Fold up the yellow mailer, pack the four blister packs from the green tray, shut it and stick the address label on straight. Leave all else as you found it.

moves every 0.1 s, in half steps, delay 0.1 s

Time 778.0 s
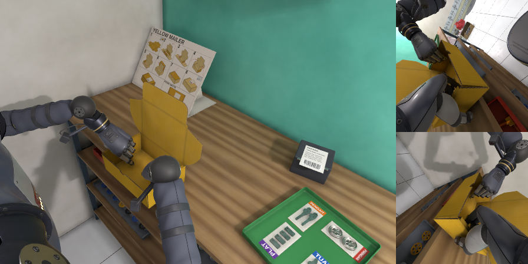C538 R484660391534590527427507568003t514529624i518547619m506547563r490543556l478541551e508644295 L449662425522590537427491567031t515486624i515422625m506457571r490459563l479460557e347632418

R504508502494498495500 L551500557m500500505r500501503l500501503e560516520
R507506503495498496500 L540500545r500501504
R507506503t506540480i505478486m500499499 L520500523r500500502l500500501
hold
hold
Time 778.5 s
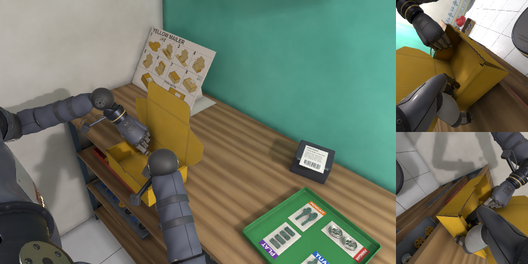C538 R485660391538590522427515567002t515531623i518549620m506547564r490543556l478541551e509642298 L460662437521590538427490567036t515489624i515417625m506457574r490460565l479461559e359634423

R500500500500500500500 L500500500500500500500l501500501
hold
Rt504539480i505477485
hold
hold
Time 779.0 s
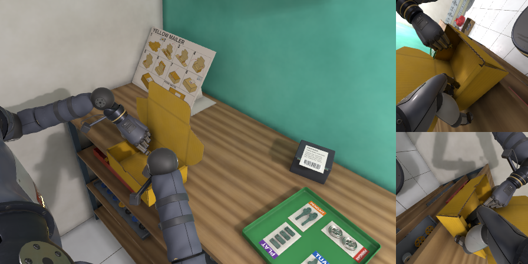C538 R486660391539590521427516567001t516531623i518549620m506547564r490543556l478541551e509642299 L460661437521590538427489567037t515489624i515417625m506456574r490459566l479461560e359634423

R514502517501500502500 L518502519
R528502534 L533502538500502500500l499500500
R535502541501500502500 L542502547
R537502543502502503500t503537482i505479486r500501499l500501499 L539502546498502501500l499500499
R535504541t503538482i505478486 L538502544l500500499
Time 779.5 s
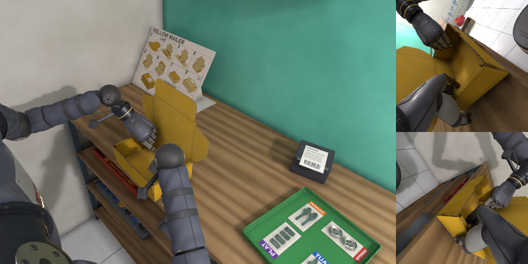C538 R490660397539590521428515567002t516531623i518549620m506547564r490543556l478541551e510640302 L465661443522590538427489568037t515489624i515417625m506456574r490459566l479461560e366635426

R534504540t503540480i505476484 L538502544499502498500
R537504540503500501500 L540502545r500501500
R533506538 L538502544500502500500
R523506523501500502500 L524502527r499501500
hold
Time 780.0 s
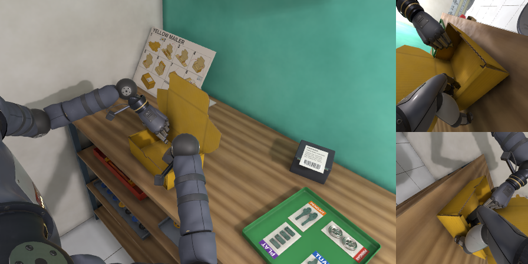C538 R499660408539590521429515569002t516531624i518549620m506547564r490544556l478542550e511636310 L476662455522590537429489570037t515489624i515417625m506456574r490459566l479461559e379634430

hold
Lr500501500
Rt501531488i504482489m500499499 L498500501l501500501
R502506499502500503500t500511497i501493497m500499500 L492498496
R502504499502502503500t500499500i500501500m500500501 L488494489499502498500
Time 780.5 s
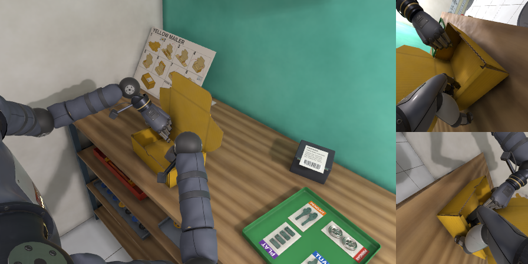C538 R500660409539590521429514569002t516531624i518549620m506547564r490544556l478542550e511636311 L477661456522590537429489570037t515489624i515417625m506456574r490460566l479461560e380633430

R501504497501504502500t500498499i500502500m500501500 L484492484499504498500
Rt500498499i500503500m500501500 L484492484500504500500
R500504500504502502500t501497500i500504501m500500499 L483492482498504501500r500499500
R498500501504504502500t500488500i498520504m500499502r500498504l500500503 L485492481498504501500
Rt500481501i498529505m500497506r500499503l500499504 L486492483500504500500
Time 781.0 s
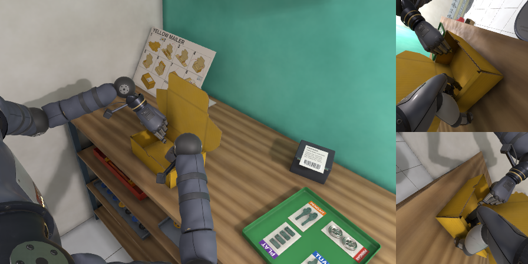C538 R500661409538590522431512571009t516526624i518553621m506548564r490543556l478542550e510637310 L472659452524590536431490572037t515489624i515417625m506456574r490460566l479461560e375633430

R497498499501502502500t499485500m500495508r500498506l501497506 L484492484
R497498499501504502500t500493500i499513501m500499506r500499503l501499503 L484490484500502500500
Rt500499500m500499505l501498504 L485490486500504500500
R498496501501502502500i499502500r500498503 L485490486500504500500e488502496
R498490501501504502500r500498503l501499503 L487486487
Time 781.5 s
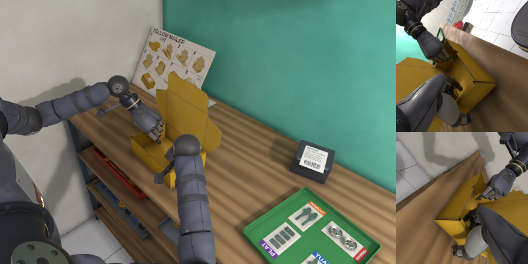C538 R500660409537590521433511574037t515510624i515581625m506544573r490541562l478540557e509638310 L468657448525590536434489574037t515489624i515417625m506456574r490460566l479461560e371632429

R497468502i500501500r500499503 L491470494498502501500
R499448503 L494454502498502504500
R503444501493500505500r500501501 L497454509493498512500
R506448498486502512500r500501501 L496462512485496520500
R511454498479504519500 L497466514481496525500
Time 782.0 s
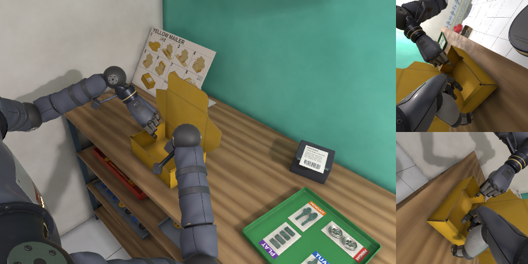C538 R499651410536591519434510574038t515510624i515582625m506543574r490540565l479539559e511634313 L466648447522592533434489575037t515489624i515417625m506456574r490460566l479461560e372629432

R516460491476504521500 L494468516484496526500
R530470472480502516500e529462504 L480476531490498517500
R538480457488502511500e539470476 L465484541494500509500
R528490466493502505500 L471490529
R511496488
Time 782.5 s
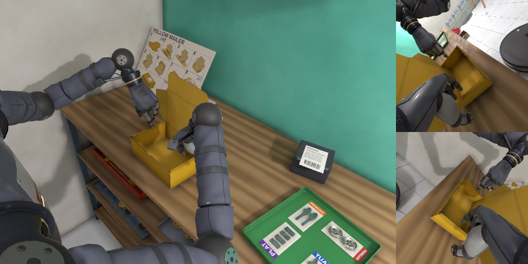C538 R506641403522598502435513575038t515510624i515583625m506543574r490540566l479539559e518624315 L460641455504598522435486575037t515489624i515417625m506456574r490460566l479461560e379622438

L498502501
hold
hold
hold
R498498497
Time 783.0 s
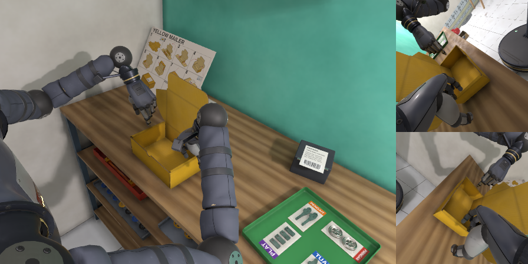C538 R506641402522598501435514574038t515510624i515583625m506543574r490540566l479539559e519624315 L460641455504598522435486575037t515489624i515417625m506456574r490460566l479461560e379622438

R498498497 L499498498
R498498497
hold
hold
R500500500
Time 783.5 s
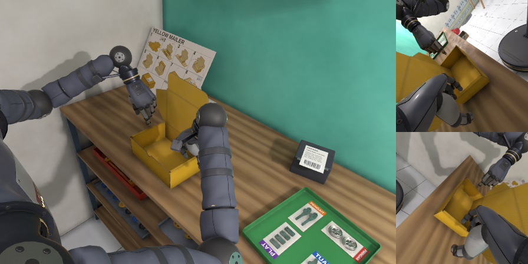C538 R506641402522598501435514574038t515510624i515583625m506543574r490540566l479539559e519624315 L460641455504598522435486575037t515489624i515417625m506456574r490460566l479461560e378622438

R501502502500498500500 L499502498500498500500
R505514504500496500500 L497514495500494500500
R508526504500494500500 L494526492500492500500
R506530501500494500500 L495528493
R503528501 L498526497
R502528499 L499528498
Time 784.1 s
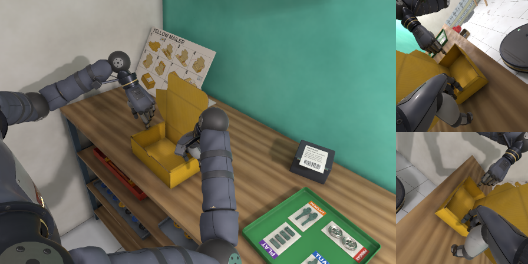C538 R507645402522598503432513572037t515510624i515582625m506543574r490540566l479539559e518626314 L459645454504598522432487572037t515489624i515418625m506456574r490460566l479461560e375624437

R503534498 L498534501
R504534499i502502501 L498534504499500506500i501498501
Ri502502501 L499534506500500507500i502497502
Ri503501501 Li503496502
Ri502496501 Li503495502
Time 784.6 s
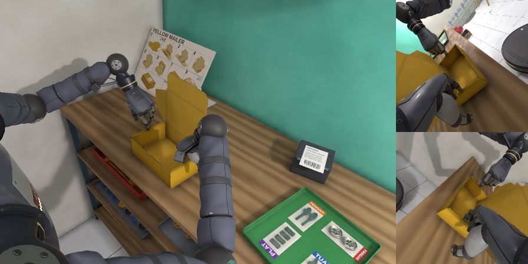C538 R506649402521598504431512572040t515510624i515588625m506543574r490540566l479539559e517628313 L459646453507598521431489572035t515489624i514421624m506456574r490460566l479461560e375624436

Ri501494501 Li503494502
Ri501493500 Li503493502
Ri501492500
Ri500491500 Li504492502
R507504503i500491500
R507502503i500490500 Li504492502
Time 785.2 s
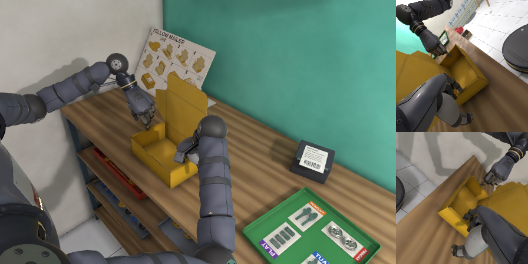C538 R506650402522598503431513572040t515510624i515587625m506543574r490540566l479539559e517628313 L459646453507598521431490572036t515489624i515419625m506456574r490460566l479461560e375624436

R502494506i501489500 Li504491501
R500482510
R501468509i500489499
R505462504 Li503491500
R509474496
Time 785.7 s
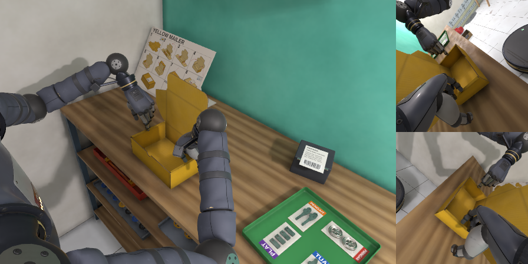C538 R506645403522598503432514572035t515510624i516577625m506543574r490540566l479539559e517626315 L459646453507598521431490572036t515489624i515419626m506456574r490460566l479461560e375624436

R513490494i500505500 Li503491501
R509508496i500507501 Li503490501
R506522501i500507501
R503530505
R503528505
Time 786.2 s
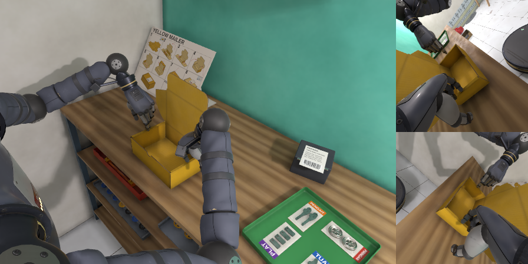C538 R508645401522598503432513572037t515511624i515582626m506543574r490540566l479539559e519625314 L459646453507598521431490572036t515489624i515418626m506456574r490460566l479461560e375624436

R503532505 Li503489500
R505538504i500503500
R507540503i500505500
Ri501507501
Ri501509502
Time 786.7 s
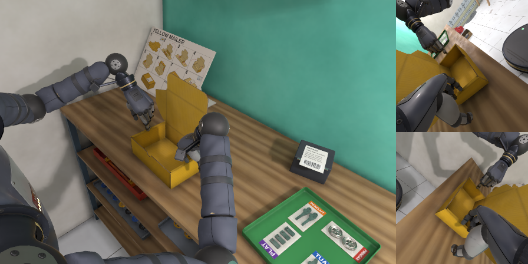C538 R506646402521598506431510572035t515511624i514577624m506543574r490540566l479539559e518627313 L459646453507597521431489571037t515489624i514416625m506456574r490460566l479461560e375624436

Ri501510502 Li504491500
Ri502510502
Ri502511501
R509534503i502512501 L502530503
R509512503i502513501 L502508503i505492501
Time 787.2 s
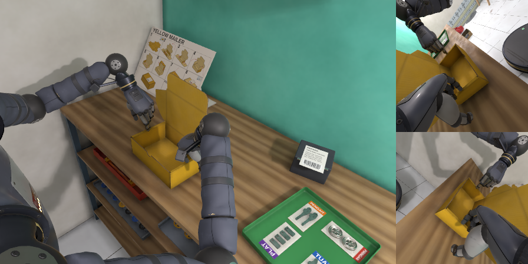C538 R507645402520598507431509572036t515511624i514579625m506543574r490540566l479539559e518627313 L459646453507597521431489571037t515489624i515417625m506456574r490460566l479461560e375624436

R507488503 L499482506
R504472502493502497500i502511501 L490456517i502498501
R499460498497504499500i500499500e516470509 L475442527501500502500i497506500
R499470491498508501500i499493500e518474498 L462450533496494501500i496508500
R500488490499508503500i498492499e514486488 L462464540491488501500
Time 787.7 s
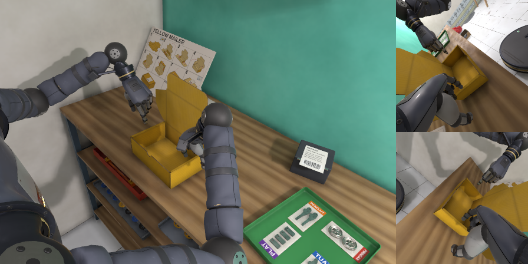C538 R508639401520598502434512574040t515510624i516588626m506543574r490540566l479539559e521622314 L454636458503598520430488571039t515489624i516414626m506456574r490460566l479461560e374619439

R503498493499508503500 L476482536486482500500
R504498495499510503500 L490494524480474499500
R502498492501510504500 L494496516476472500500
R500498490502508503500 L495494513476472500500
R500496490502508503500 L495496513477470499500
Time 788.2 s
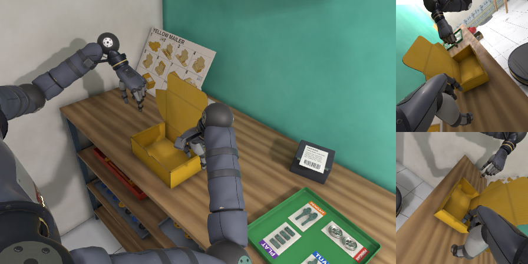C538 R508638399517598501440510579038t515510624i515583625m506543574r490540566l479539559e522622311 L450633465501600502416500555037t515489624i515417626m506456574r490460566l479461560e373617440

R502496492501510504500 L493496515477470499500
R502498492501510504500 L492496517477470499500
R502498492501510504500 L494496516477470499500
R502496492501508504500 L493498515476472500500
R502496492499508503500 L493496515476472500500
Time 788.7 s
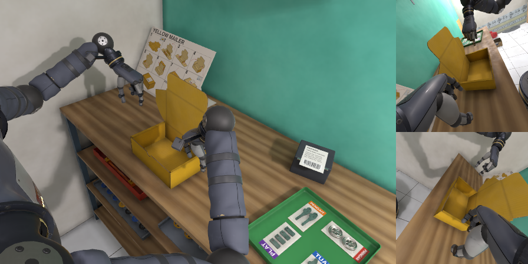C538 R508637397514599500446507584038t515510624i515583625m506543574r490540566l479539559e522623309 L448632468504598482405509531037t515489624i515417626m506456574r490460566l479461560e371618439

R502498492499510503500 L493496515477470499500
R502498492501510504500 L493496515477470499500
R502498492501508504500 L493498515476470497500
R503496491501508504500 L493498515477470499500
R502496492501510504500 L493498515477472499500
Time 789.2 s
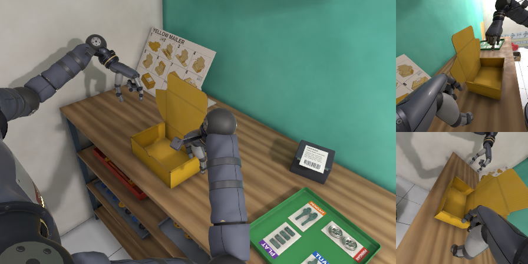C538 R509636395510599499453505588038t515510624i515583625m506543574r490540566l479539559e523624307 L447630471513592463401515500037t515489624i515417626m506456574r490460566l479461560e368619438

R500496490501510504500 L492496513476472500500
R500498490499508503500 L490496514476470500500
R502496492499508503500 L490496514477470499500
R502496492502510503500 L492498513477472499500
R502496492502510503500 L492498513477472499500
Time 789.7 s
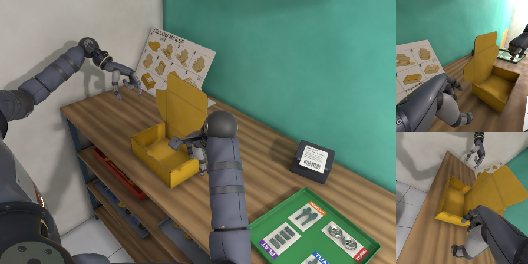C538 R509635392507600499460503592038t515510624i515583625m506543574r490540566l479539559e523625304 L445629474527582449405512470037t515489624i515417626m506456574r490460566l479461560e364621436

R502496492501508504500 L492496513477470499500
R502496492501508504500 L492496513474470498500
R502498492501510504500 L492498513474472498500
R502498492499510503500 L492498513477472499500
R500496490499508503500 L491498511477470499500
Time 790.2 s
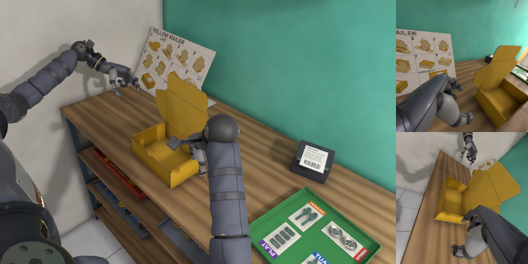C538 R509634390503600500469501595038t515510624i515583625m506543574r490540566l479539559e523627301 L443628478543568441417504444037t515489624i515417626m506456574r490460566l479461560e360623433

R502496489501508504500 L491498511476470500500
R503496491501510504500 L492498510476472500500
R502496492501508504500 L492496510479474497500
R499498496501504502500 L495498506487482499500
R499500498500502500500
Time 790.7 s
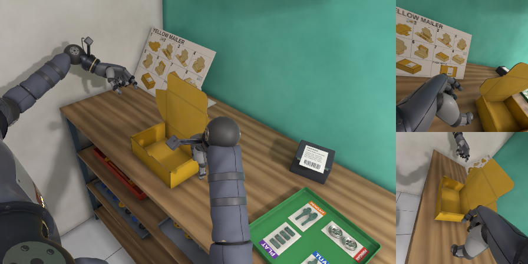C538 R509633388499600500476500597038t515510624i515583625m506543574r490540566l479539559e523628299 L442626481559555441434491425037t515489624i515417626m506456574r490460566l479461560e355625429

hold
hold
B500500502
B501500512
R500500500 L500500500 B504500528
B506500542
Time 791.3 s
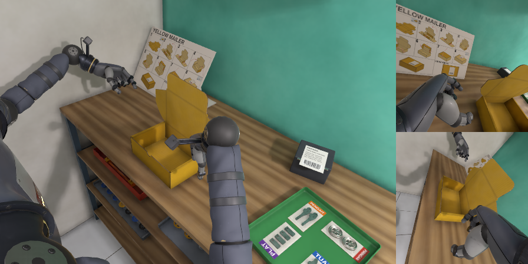C538 R509633389500600500475500597038t515510624i515583625m506543574r490540566l479539559e523628300 L440626481560555442436490424037t515489624i515417626m506456574r490460566l479461560e353625428

R498502504 L498502504 B506500545
L497502502 B504500536
B502500518
R504498494 L504498496
hold
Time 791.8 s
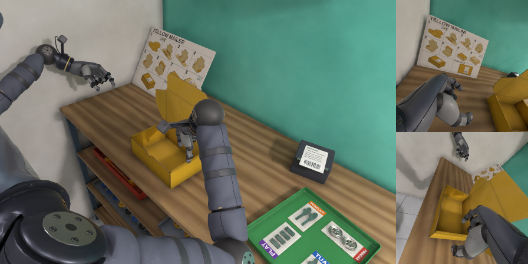C538 R499633404500600500463500593038t515510624i515583625m506543574r490540566l479539559e525628317 L419627486568555451447490416037t515489624i515417626m506456574r490460566l479461560e340625421

hold
R499500503
hold
L499498498
hold
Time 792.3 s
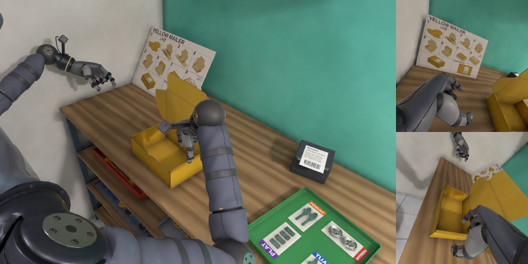C538 R500633403500600500463500593038t515510624i515583625m506543574r490540566l479539559e526628317 L420627486567555450446490416037t515489624i515417626m506456574r490460566l479461560e341625422

hold
hold
E499500
E484496
E455489
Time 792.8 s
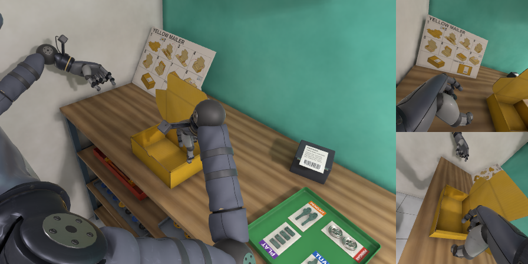C538 R500633403500600500463500593038t515510624i515583625m506543574r490540566l479539559e526628317 L420626486567555450446490416037t515489624i515417626m506456574r490460566l479461560e340625422

E424480
E404474
E404474
E425480
hold
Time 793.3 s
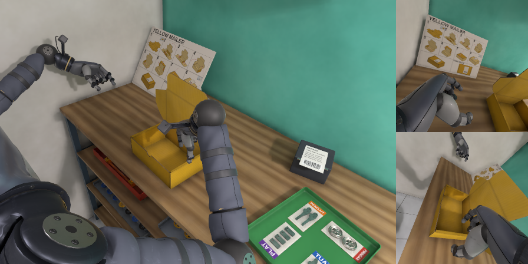C538 R500633403500600500463500593038t515510624i515583625m506543574r490540566l479539559e526628317 L420626486567555450446490416037t515489624i515417626m506456574r490460566l479461560e340625422

hold
hold
hold
hold
hold
hold
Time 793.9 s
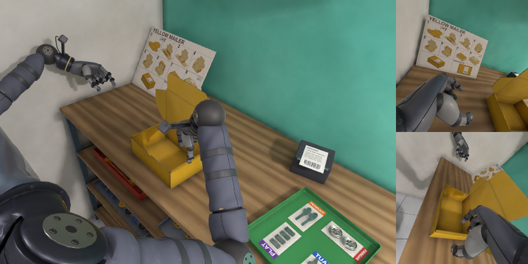C538 R500633403500600500463500593038t515510624i515583625m506543574r490540566l479539559e526628317 L420626486567555450446490416037t515489624i515417626m506456574r490460566l479461560e340625422

R529516474500498500500t500497500i500503500
R560530446500494500500
R575536435500494500500
R575536435500494500500
R574530436500494500500
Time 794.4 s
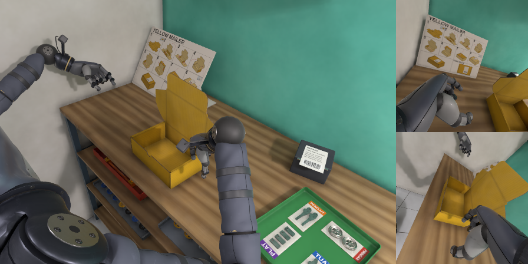C538 R512639392500600500460500592042t515508624i515586625m506544574r490540566l479539559e528629305 L420626485567555450446490416037t515489624i515417626m506456574r490460566l479461560e340625422

R572522435500494500500
R575516435500494500500
R576512433500492500500
R576512433500492500500
R576512433498494499500
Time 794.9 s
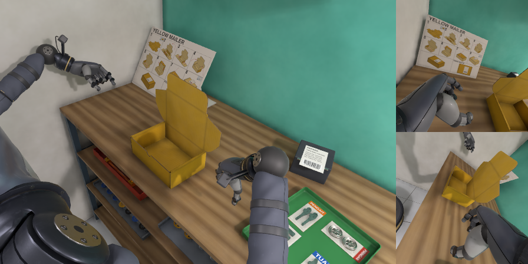C538 R533644374500600501454499589042t515508624i515586625m506543574r490540566l479539559e532627285 L420626485567555450446490416037t515489624i515417626m506456574r490460566l479461560e340625422

R575512435498494499500
R575512435500494500500
R576512433499494502500
R578512434498494499500
R578512434498492499500
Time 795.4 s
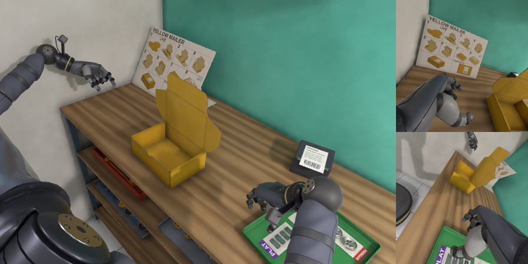C538 R553648356500600501449499586042t515508624i515586625m506543574r490540566l479539559e533621272 L420626485567555450446490416037t515489624i515417626m506456574r490460566l479461560e340625422

R575512435500492500500
R576510433500494500500
R576512433498494499500
R576512433498494499500
R569510440498494499500
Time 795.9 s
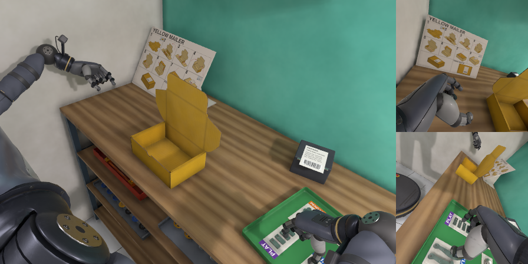C538 R576651336500600500443499582042t515508624i515586625m506544574r490540566l479539559e535615268 L420626485567555450446490416037t515489624i515417626m506456574r490460566l479461560e340625422

R542506463
R513502487
hold
hold
hold
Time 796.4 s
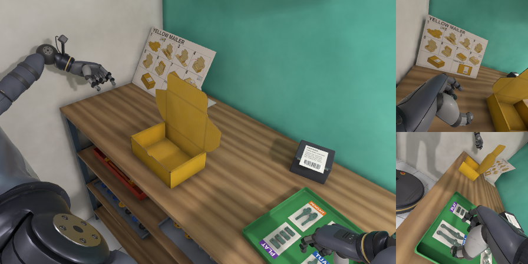C538 R582652331500600500442500581042t515508624i515586625m506544574r490540566l479539559e536614269 L420626485567555450446490416037t515489624i515417626m506456574r490460566l479461560e340625422

R497530501500498500500
R493556500
R493558500
R498540499
R500522500
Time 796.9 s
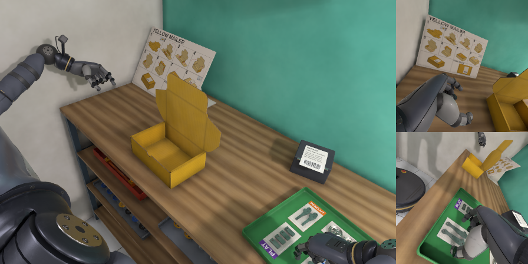C538 R581663331500600500441500581042t515508624i515586625m506544574r490540566l479539559e534617270 L420626485567555450446490416037t515489624i515417626m506456574r490460566l479461560e340625422

hold
hold
hold
Rt500505500i500494500
hold
Rt500505500i500494500
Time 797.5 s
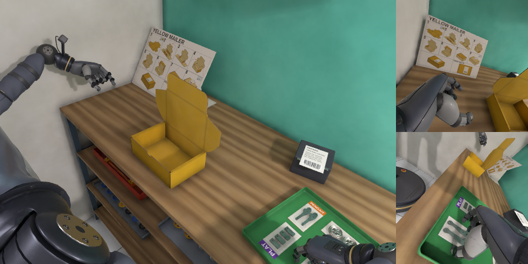C538 R581664331500600500441500581037t515511624i515582625m506544574r490540566l479539559e534618270 L420626485567555450446490416037t515489624i515417626m506456574r490460566l479461560e340625422

Rt500504500i500495500
Rt500503500i500495500
Rt500503500i500495500
Rt500501500i500498500
Rt500507499i501493499m500500498r500500499l500500499
Rt501512498i502488498m500500497r500500497l500500497
Rt501514498i502486498m500500497l501500497
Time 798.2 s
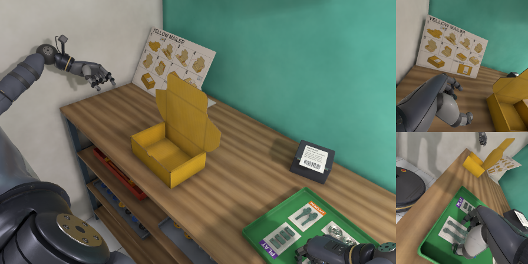C538 R581664331500600500441500581031t515514624i515576625m506544573r490540565l479539559e534618270 L420626486567555450446490416037t515489624i515417626m506456574r490460566l479461560e340625422

Rt501515498i501485498m500500497r500500497
Rt501515498m500500497r500500497l501501498
R500500500m500500497l500500498
Rm500500497r500500497l500500498
Rm500500497l500500498
Rm500500497r500501497l500501498
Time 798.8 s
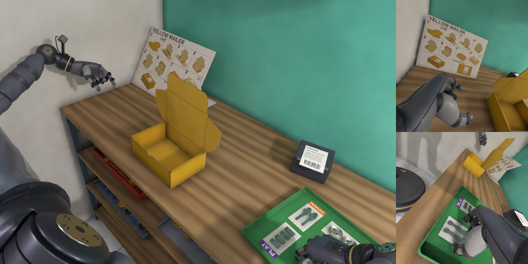C538 R581664331500600500441500581030t515515624i515576625m506544568r490540560l479539555e534618270 L420626485567555450446490416037t515489624i515417626m506456574r490460566l479461560e340625422

hold
Rm500500497r500501498l500501498
R500484500
R500454500
R485440512m500501499r499501499l500501499
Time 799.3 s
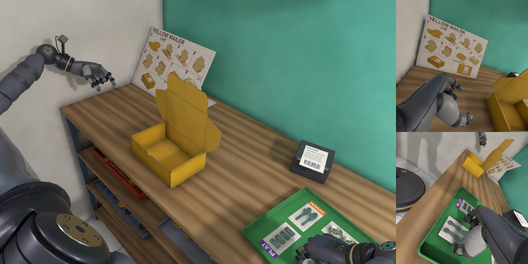C538 R581661331500600500441500581030t515515624i515576625m506544563r490541557l478541552e534617270 L420626486567555450446490416037t515489624i515417626m506456574r490460566l479461560e340625422

R461452534500498500500
R439470555
R427480569500496500500r500501499
R422484570
R421486572
